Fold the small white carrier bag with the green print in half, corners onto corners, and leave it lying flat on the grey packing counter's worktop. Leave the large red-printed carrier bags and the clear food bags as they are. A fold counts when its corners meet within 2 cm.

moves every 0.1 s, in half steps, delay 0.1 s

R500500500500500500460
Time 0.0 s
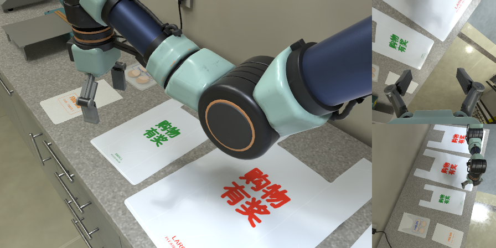C541 R462597377500600500469500405096e518562331

R498500503503488502460
R497498508508470506460
R494498513515448510460
R492496519521426512500
R490496522527414511500
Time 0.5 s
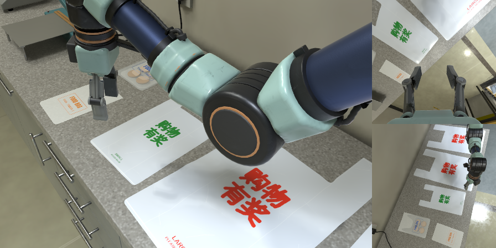C541 R461597379494600507495507400051e520563329

R489494524530412506500
R489494524531410501500
R490494522531410497500
R492496523532412495500
R490496522533414491500
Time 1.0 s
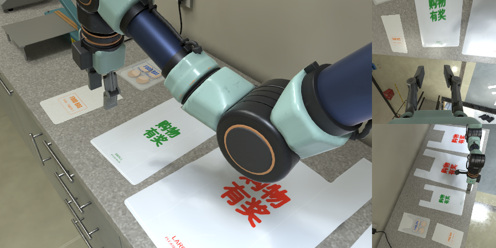C541 R459595385481596522566529431045e524567327

R490494522534414489500
R490494522534414485500
R493496522532418481500
R490494522533416479500
R490494522532418478500
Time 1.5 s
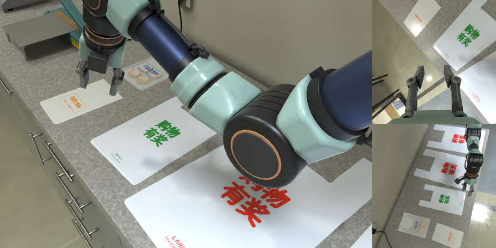C541 R456594391473591531596527506045e526569326

R493494522531420475500
R492494519526428476500
R496496514521442480500
R496498509512466489500
R498500503506486494500
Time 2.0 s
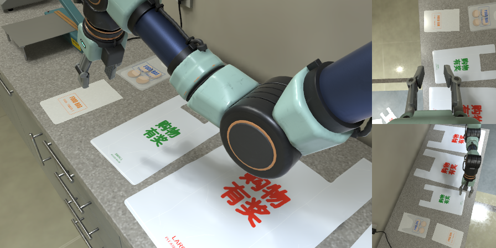C541 R454593396470589533576502565045e525567328

hold
hold
hold
R500502500
R500510500e500512500
R500522500e500524500
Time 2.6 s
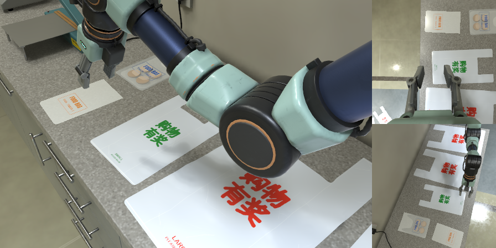C541 R454593396470589534574500567045e525567328

R500534500e500536500
R500542500e500542500
R500554500e503548499
R500556500e503548499
R500550500e503546499
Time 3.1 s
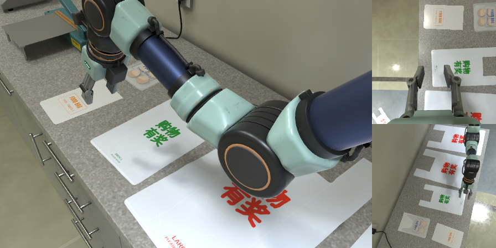C541 R454604396470589534574500567045e525576328

R500544500e503544499
R500544500e502544501
R500542500e500544500
R500542500e500544500
R500544500e500544500
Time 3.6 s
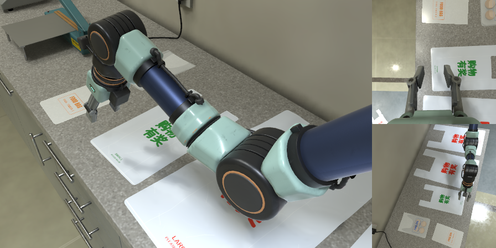C541 R454616396470589534574500567045e525588328

R500546500e502544501
R500542500e500544500
R500544500e500544500
R500544500e500544500
R501544498e500544500
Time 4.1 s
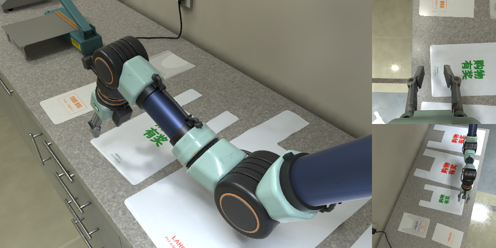C541 R454628396470589534574500567045e525599328

R500540500e500542500
R500540500e500542500
R500542500e500542500
R500540500e500542500
R500536500e499542502
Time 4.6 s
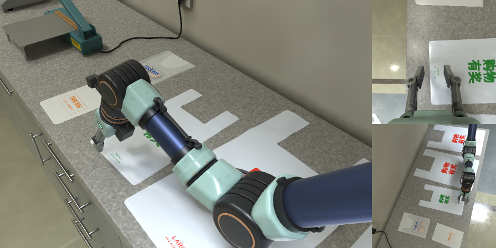C541 R454638396470589534574500567045e525610328

R500526500e498536503
R500512500e499520502
hold
hold
hold
hold
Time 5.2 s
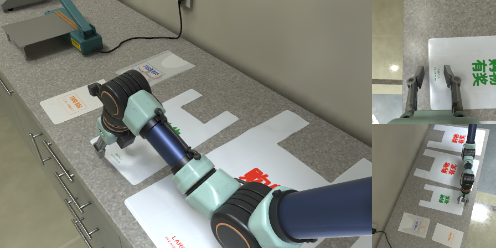C541 R454643396470589534574500567045e525617328

hold
R502510497
R506524492
R507526490499498502500
R503516495
R499508502500500500500
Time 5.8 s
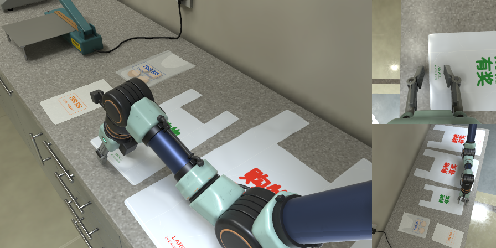C541 R455647395469589533574500567045e526619327

R496506502
R489504495
R480504484
R462504470
R450504457
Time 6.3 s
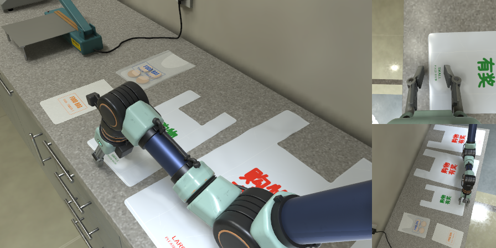C541 R452647393470589533574500567046e525619326

R441504448
R440504445
R446504452
R460504463
R474504478
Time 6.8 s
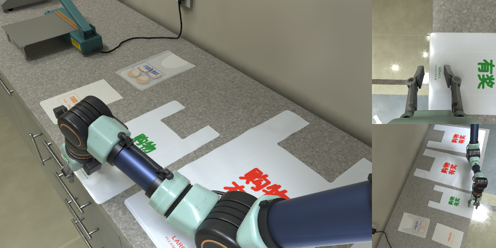C541 R438648381470589534574499567046e518616322

hold
R498504496
hold
R501504498
hold
R501502498506500494500
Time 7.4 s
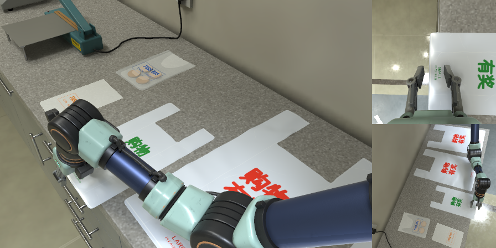C541 R435648379470589534574500567046e516615321

R498500496517502485500
R496498495525502478500
R495496497527502475500
R497498498530502474500
R496500495530502474500
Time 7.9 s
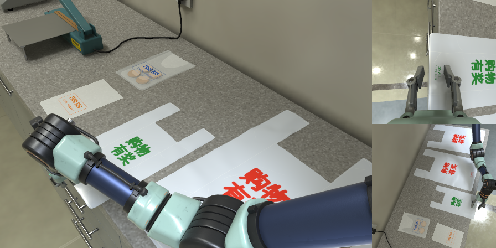C541 R435647379485586549573476564045e512613318

R496500495530500474500
R495500497528500476500
R498502496528500473500
R498502496528500473500
R498502496528500473500
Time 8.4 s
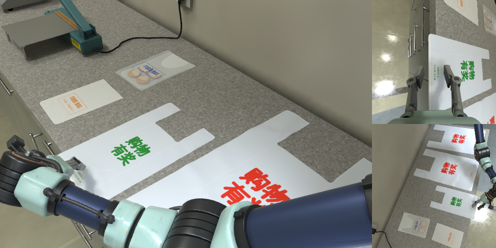C541 R434648378504572569563445554045e505609313

R497504493527500475500
R498506496527500475500
R498506496526500472500
R499504497519498479500
hold
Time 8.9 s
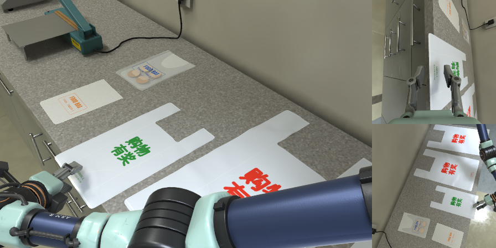C541 R433649377519551584547420538045e495599310

R503504499501500498500
hold
hold
R500500500500500500460
R500500500500500500460
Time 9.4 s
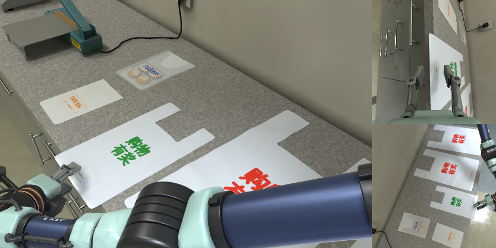C541 R433649377520549585545419536045e492596310

R500500500500500500460
R500500500500500500464
hold
hold
hold
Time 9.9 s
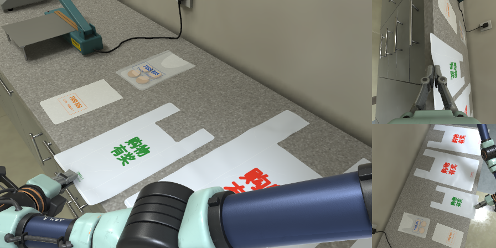C541 R433649377519549585545418536002e492596310

hold
hold
R502486501497500505500
R503464502489500512500
R512444508483500522500
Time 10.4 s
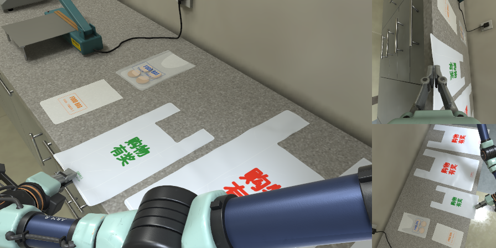C541 R433647377518551584547420538001e494598310

R519430515479500527500
R517442514483500522500
R509470508
hold
hold
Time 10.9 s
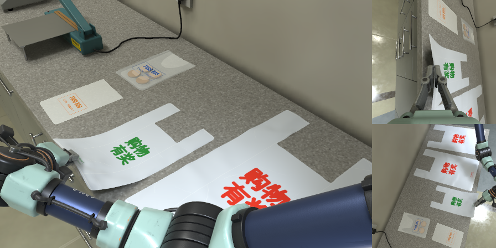C541 R436635379509564577559435548001e504609312

hold
R500500500499500502500
hold
hold
hold
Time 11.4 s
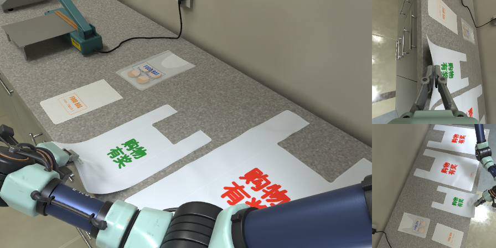C541 R436635379508564577559435548001e504608312

R502498501
R508486506496500507500
R515472513489500512500
R519464518487500515500
R519462518486500517500
R531452526482502524500
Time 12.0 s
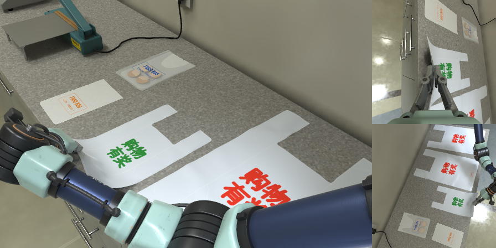C541 R439629381502569572564444552001e506610313

R543444536477502528500
R554442546473500530500
R557448551473500530500
R562456554474500531500
R566464556474500531500
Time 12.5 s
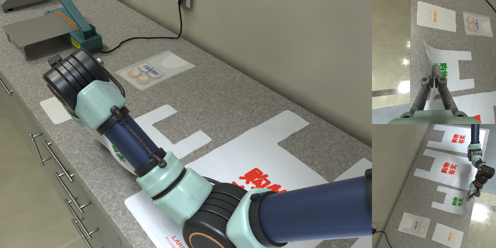C541 R452615391483581556575474561001e513612323

R569472559474500531500
R572478561473500533500
R574488562472500531500
R572498561472500531500
R572508561473500533500
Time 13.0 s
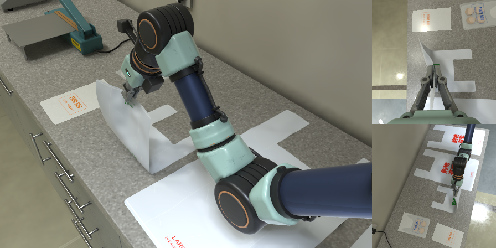C541 R470610406459583537577510562001e526613338

R570516557474500531500
R569526556474500531500
R564532555474500531500
R560542550473502533500
R556548545473502533500
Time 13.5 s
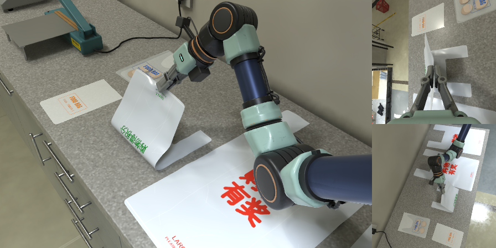C541 R488616421436575518570545556001e543613348

R550556541476500532500
R545562537476500532500
R536566529475500529500
R529568522477502528500
R520566516483502522500
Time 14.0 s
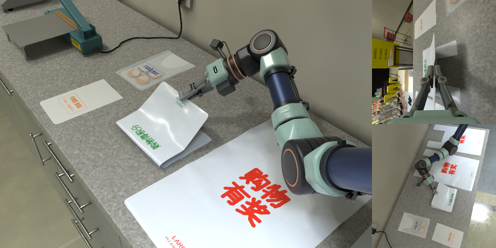C541 R499631430417556503552574542001e556611353

R512560511489500512500
R506552506495500504500
R501538503
R501522498
hold
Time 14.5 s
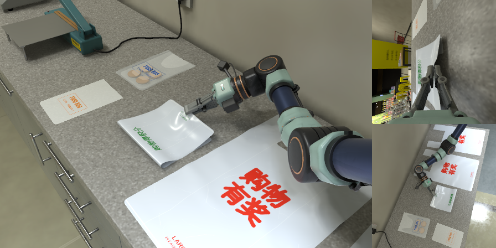C541 R502644432413549500546581537001e559608356

R500502500500500500500
hold
hold
hold
R493500496
R490500491
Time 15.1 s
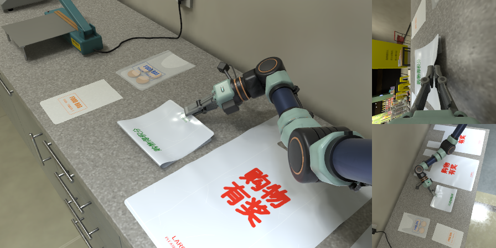C541 R502644432413549500546581537001e559608356

R490500491
hold
hold
hold
R500500500500500500518
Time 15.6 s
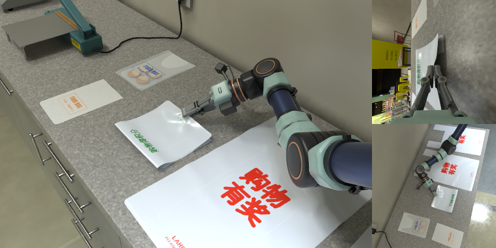C541 R500644431413549500546581537001e558609355

hold
hold
hold
R504498501
R517492504502500497500
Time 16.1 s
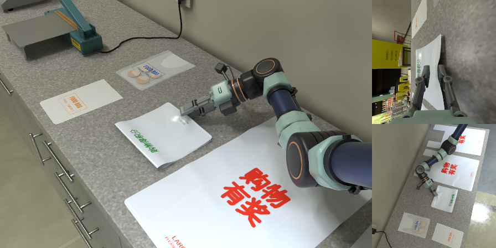C541 R500644431413549500546581537020e558609355

R533484505506500492500
R547466498512498482500
R553448490518496473500
R548430482521494468500
R537422477520494467500
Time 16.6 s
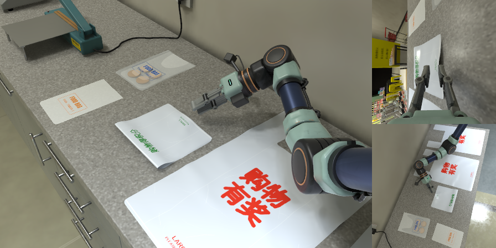C541 R509637430419559504555572543020e560612352

R527426475519494465500
R518440476516494465500
R507464486510496478500
hold
hold
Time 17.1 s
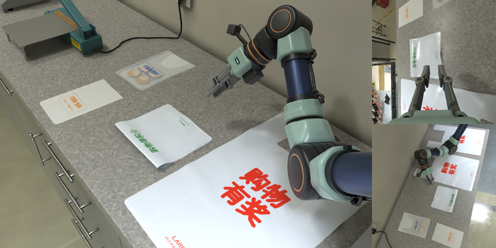C541 R516621425438578511569547555020e558613351

hold
hold
hold
hold
hold
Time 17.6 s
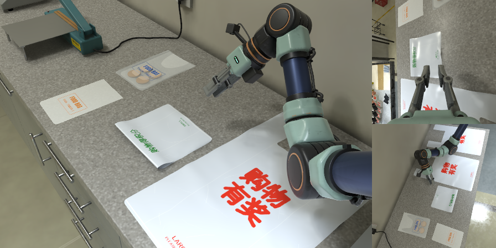C541 R516621425438578511569547555020e558612351

hold
hold
hold
hold
hold
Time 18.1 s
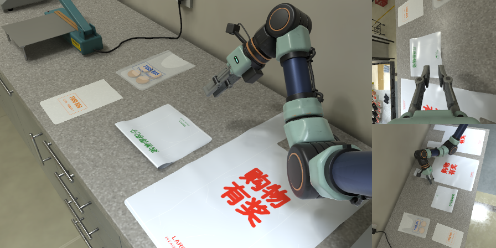C541 R516621425438578511569547555020e558612351

done
